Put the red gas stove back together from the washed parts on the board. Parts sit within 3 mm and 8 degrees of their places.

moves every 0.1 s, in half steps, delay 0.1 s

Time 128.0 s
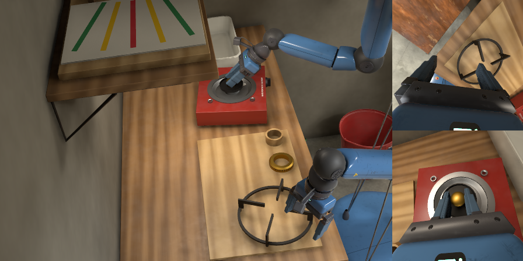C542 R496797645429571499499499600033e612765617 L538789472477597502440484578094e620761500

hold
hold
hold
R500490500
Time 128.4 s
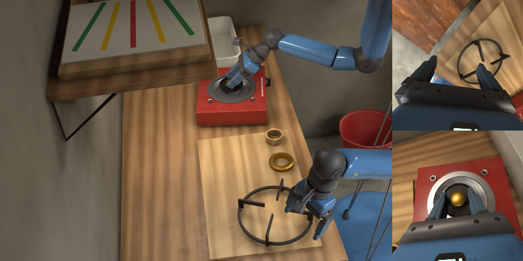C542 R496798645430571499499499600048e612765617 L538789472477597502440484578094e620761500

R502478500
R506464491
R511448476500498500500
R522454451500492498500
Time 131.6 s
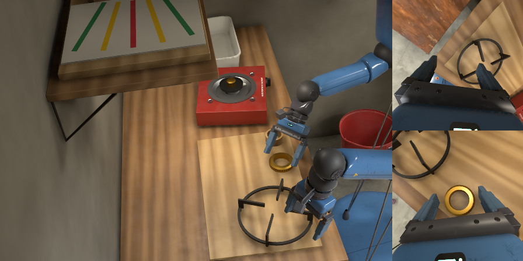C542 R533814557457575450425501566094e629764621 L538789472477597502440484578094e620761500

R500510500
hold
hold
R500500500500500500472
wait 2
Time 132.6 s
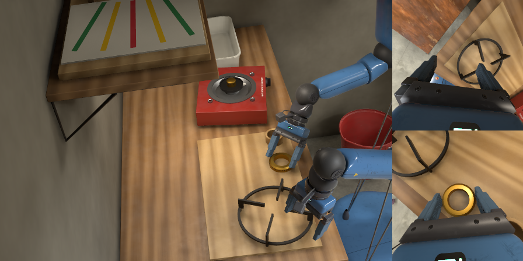C542 R533817557457575450425501566079e629764621 L538789472477597502440484578094e620761500

hold
R500486500
R499468504
R492448521500504500500
R481436543500508500500
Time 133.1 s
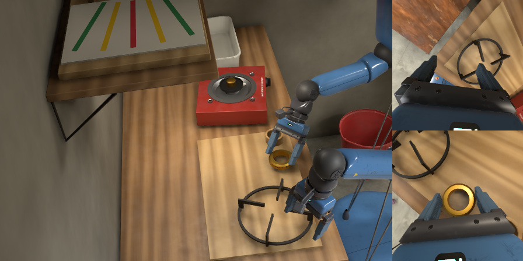C542 R532812558457576450425501566079e630764621 L538789472477597502440484578094e620761500

R471438566500516500500
R464446581500522500500
R460454588502528502500
R457460592502530502500
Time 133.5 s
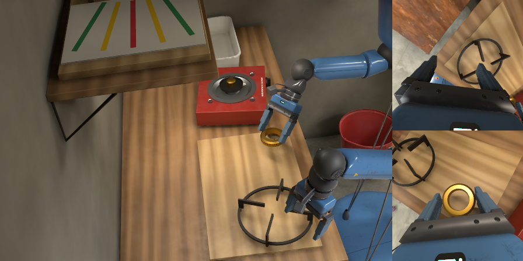C542 R526799573451575456434501575079e631764619 L538789472477597502440484578094e620761500

R459466596500532500500
R459470596500532500500
R456472597500532500500
R456472599502532500500
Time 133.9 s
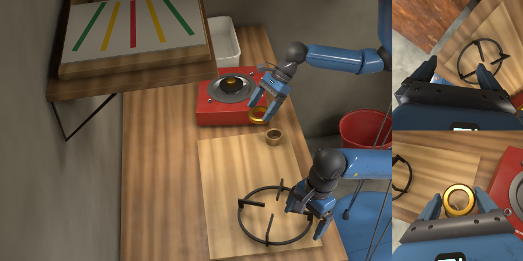C542 R517792594442575469454501589079e630764616 L538789472477597502440484578094e620761500

R456476599502532500500
R456480599500532500500
R458484600500532500500
R458484600502530500500
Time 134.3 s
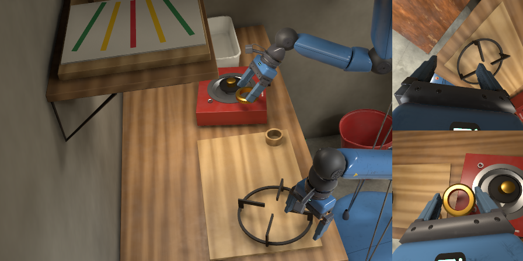C542 R508787616437576484476501597079e622765615 L538789472477597502440484578094e620761500

R458488598502528500500
R461494596502524500500
R465502583500516500500
R473510564500510502500
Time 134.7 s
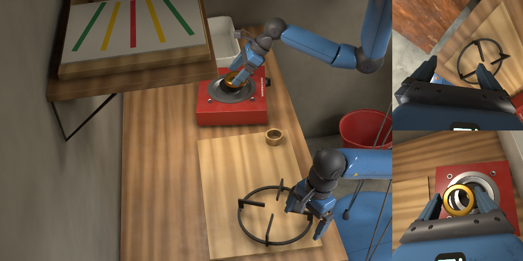C542 R499785637435576497495500600079e612765617 L538789472477597502440484578094e620761500

R484514540
R494514519
R499506506
R500500500
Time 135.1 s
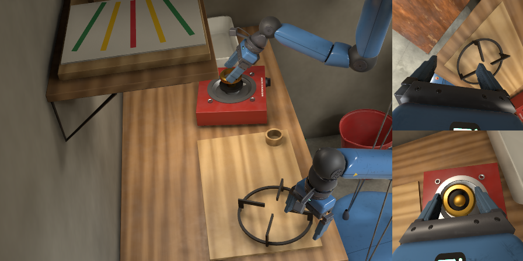C542 R496789645434575498498500600079e607764619 L538789472477597502440484578094e620761500

hold
hold
hold
R500506500
R500514500
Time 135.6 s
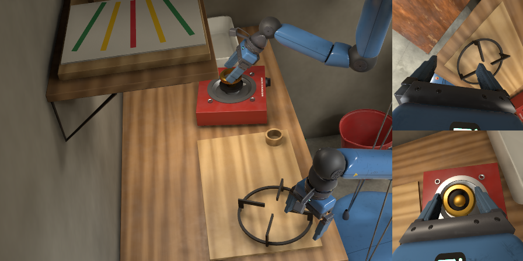C542 R496789645434575499498500600079e607764619 L538789472477597502440484578094e620761500

R500520498500500498500
R500524498
R500522500
R500520500
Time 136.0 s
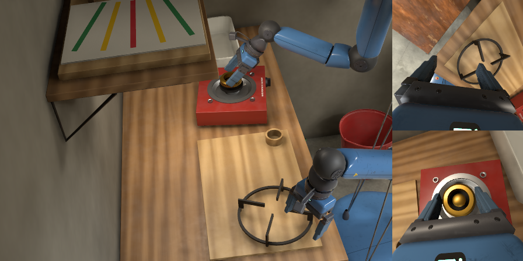C542 R496793645435576499498500600079e608764619 L538789472477597502440484578094e620761500

R500512500
R502508500
hold
R500500500
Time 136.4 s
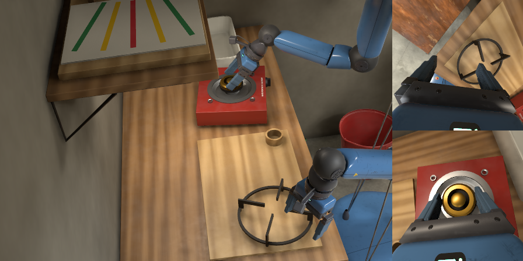C542 R496797645435576499498500600078e608764619 L538789472477597502440484578094e620761500

hold
hold
R500500500500500500514
hold
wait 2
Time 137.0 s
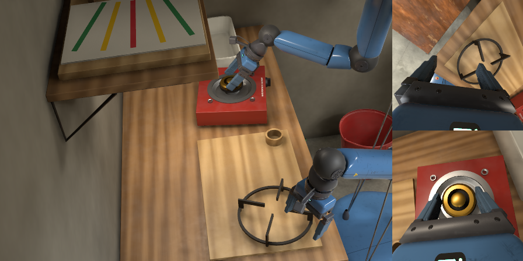C542 R496797645435576498498501600088e608764619 L538789472477597502440484578094e620761500

hold
hold
R500492500
R500480500
R504466489
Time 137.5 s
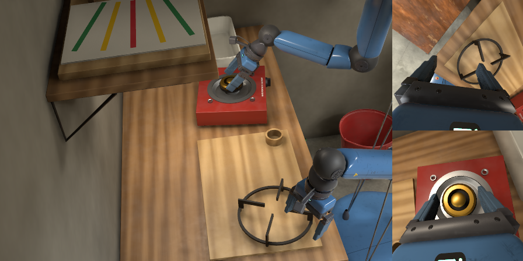C542 R495796645435576498498500600092e608764619 L538789472477597502440484578094e620761500

R509456467500498500500
R514462440500492498500
R521480416501486494500
R526496401502480492476
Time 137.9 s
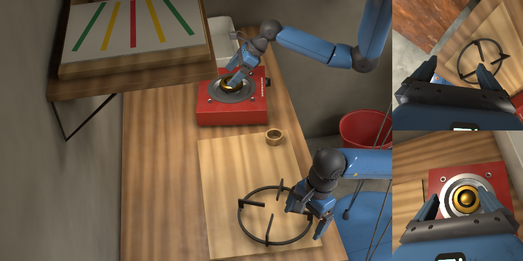C542 R497788637435576497495500600092e609764618 L538789472477597502440484578094e620761500

R526502397504474493500
R527504395502468492469
R525504395500464492500
R524506397499464494469
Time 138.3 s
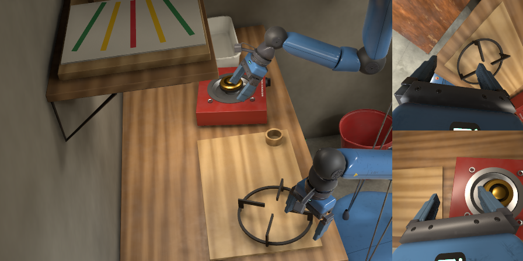C542 R503788615441580487477499597086e613765615 L538789472477597502440484578094e620761500

R526506397499464496500
R527506395496464497490
R527506395496464497500
R526506397496464499493
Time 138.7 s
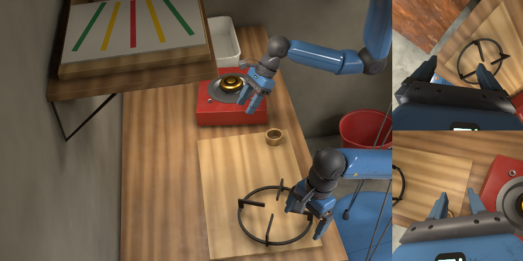C542 R508789592450582472451501587047e614765615 L538789472477597502440484578094e620761500

R526506397496464501500
R527508395494464501493
R527508395493464503500
R526508397493466505496
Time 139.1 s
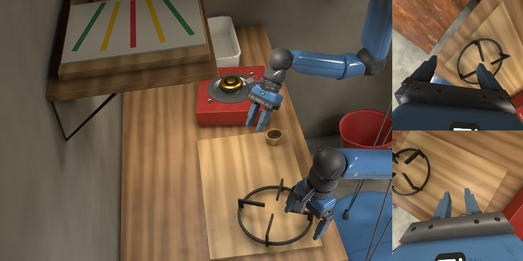C542 R514791568460581457430503571033e612765614 L538789472477597502440484578094e620761500

R526508399491466506500
R524508397489466506500
R524508397488466508500
R526510399490470508500
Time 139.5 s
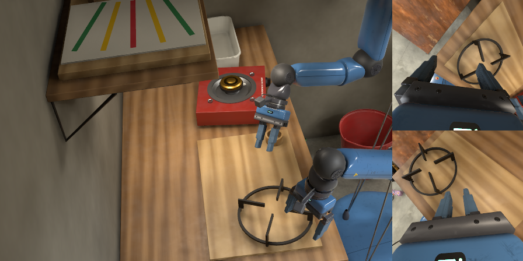C542 R520793545470577443413503550029e609764611 L538789472477597502440484578094e620761500

R524512401493478507500
R522514411493484505500
R517514424495490503500
R513514445497496504500
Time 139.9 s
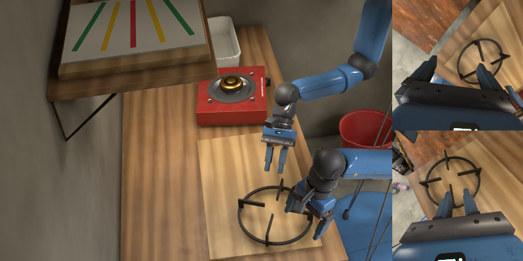C542 R525796524477572434406500533029e605763606 L538789472477597502440484578094e620761500

R506512469498498502500
R503510486
hold
hold
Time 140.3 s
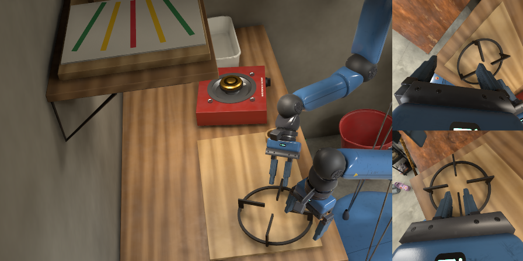C542 R527799515478571433405500531029e603763604 L538789472477597502440484578094e620761500

hold
R497506493
R496514487
R495526485
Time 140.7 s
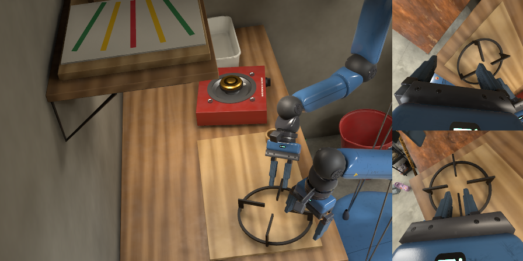C542 R526800514478571433405500531029e602763603 L538789472477597502440484578094e620761500

R496536487
R498534491
R500528498
R500518500
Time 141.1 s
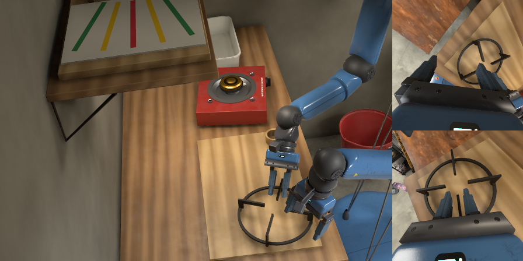C542 R526807512478571433405500531029e601762602 L538789472477597502440484578094e620761500

R500510502
R500504500
hold
R500500500
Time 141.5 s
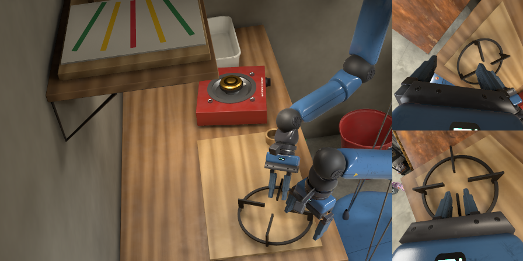C542 R526809512478571433405500531029e601762601 L538789472477597502440484578094e620761500

R500500502500500500471
hold
R500498500
hold
hold
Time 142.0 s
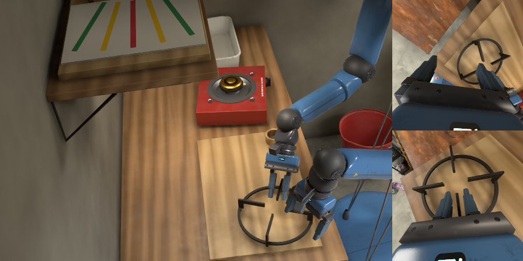C542 R526809512478571433405500531027e601762601 L538789472477597502440484578094e620761500

hold
hold
hold
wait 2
R500486500
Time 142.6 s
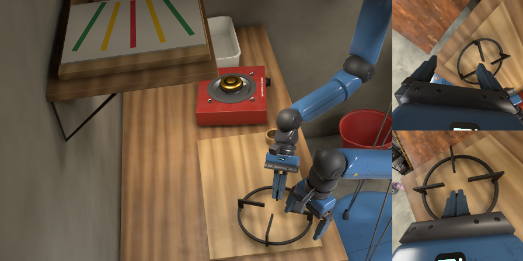C542 R526809512478571433405500531006e601762601 L538789472477597502440484578094e620761500

R499472506
R494458531
R491454566498502502500
R489458586498506502500
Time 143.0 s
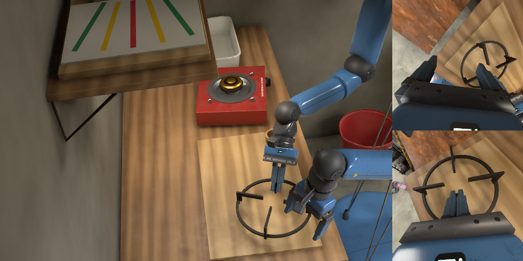C542 R525803517478571433405500531006e601762603 L538790472477597503440484578094e620761500

R487462595498508500500
R485466599498510500500
R483470598498512502500
R483472598500514502500
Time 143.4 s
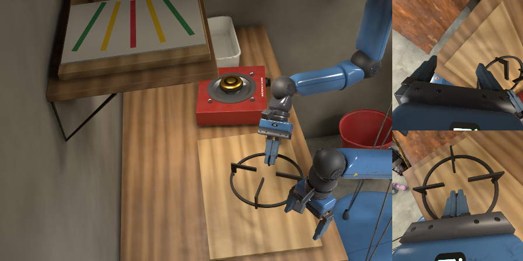C542 R522796538474571434407500537006e608764610 L538789472477597502440484578094e620761500

R483472598500514500500
R484472601500514500500
R484474601498514502500
R482474600498514502500
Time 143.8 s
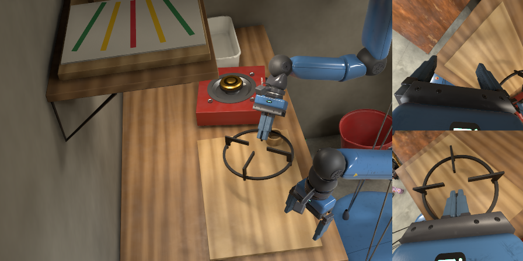C542 R518790560467571438412500547006e613765614 L538789472477597502440484578094e620761500

R482476600500514500500
R484476601500514502500
R484478603500514502500
R484480603500514500500
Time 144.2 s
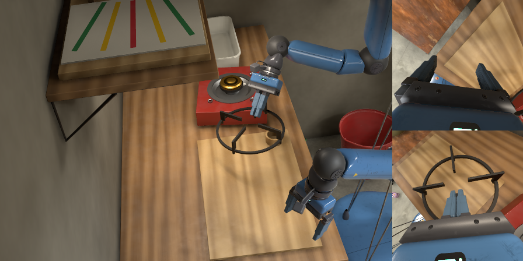C542 R515785583461571441417500556006e615765615 L538789472477597502440484578094e620761500

R482482602500514500500
R482482602498514502500
R481484604500514502500
R483486605500514502500
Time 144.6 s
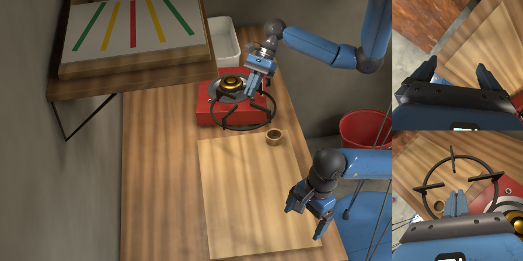C542 R511781606455571446423500564006e612765617 L538789472477597502440484578094e620761500

R484490603500514502500
R484492603500514500500
R483496605500514500500
R484504603500510502500
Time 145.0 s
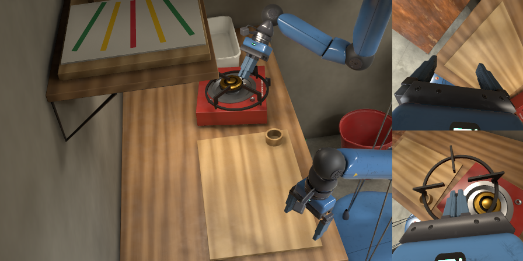C542 R508780628450571451430500572006e605764621 L538789472477597502440484578094e620761500

R485514597500508502500
R487524577
R491530555500504502500
R496526530
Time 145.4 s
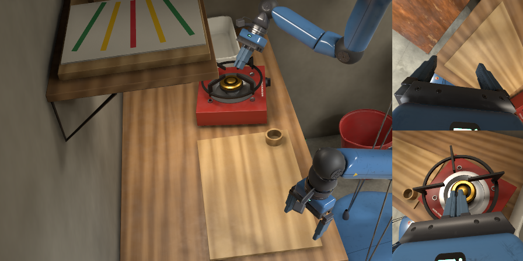C542 R505785648447571453434500575006e599762628 L538789472477597502440484578094e620761500

R500520510
R502508502
R502500500
hold
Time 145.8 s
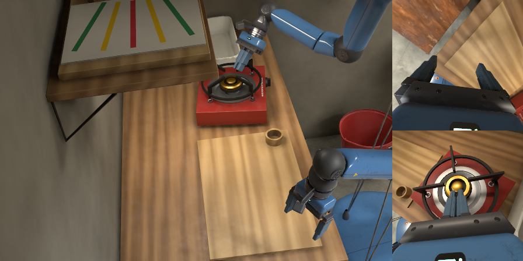C542 R505789650447571454434500575006e598762630 L538789472477597502440484578094e620761500

hold
hold
R500496498498500502500
R502494498
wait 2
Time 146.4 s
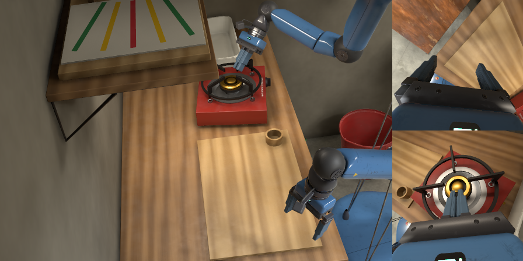C542 R505788650447571454434500575006e598761630 L538789472477597502440484578094e620761500

hold
R500504500
R500510500
R500514498498498502500
R502516498
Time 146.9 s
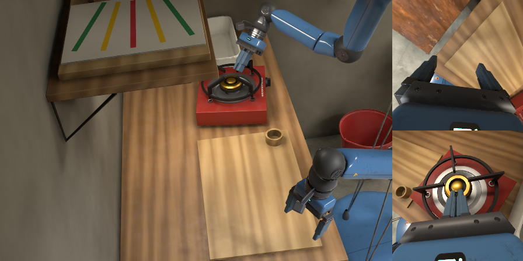C542 R504790650447571454434500575006e599762630 L538789472477597502440484578094e620761500

R502512500
R502506500
hold
hold
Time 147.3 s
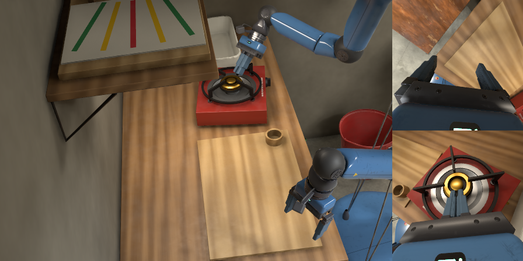C542 R505793650447570453434500575006e599762630 L538789472477597502440484578094e620761500

hold
R500500500500500500514
hold
hold
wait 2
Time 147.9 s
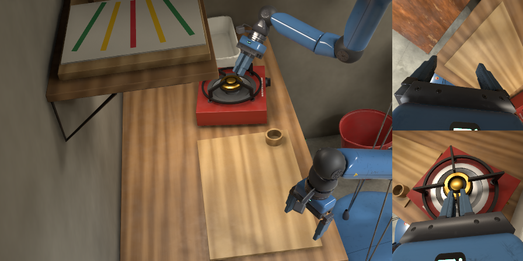C542 R505793650447570453434500575020e599762630 L538789472477597502440484578094e620761500

hold
R500494500500500500526
R500482500
R504464499500500500537
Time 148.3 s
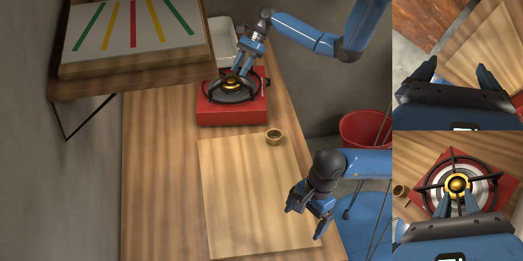C542 R505792650447570453434500575041e599762630 L538789472477597502440484578094e620761500

R513442494
R531434490500500500534
R554438482
R570446475
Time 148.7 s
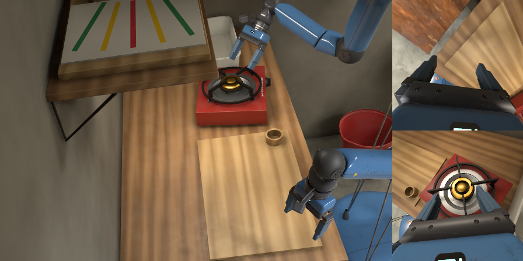C542 R509780649447571453434500575092e600762629 L538789472477597502440484578094e620761500

R575456472
R570468475
R559478479
R544486484
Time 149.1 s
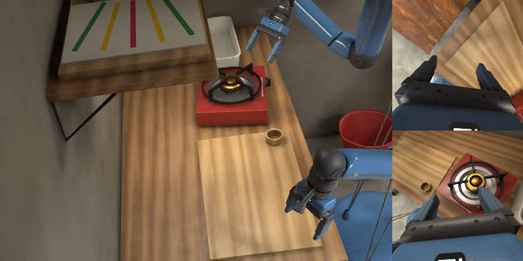C542 R525771643447571453434500575094e609764623 L538789472477597502440484578094e620761500

R528492491
R515496495
hold
hold
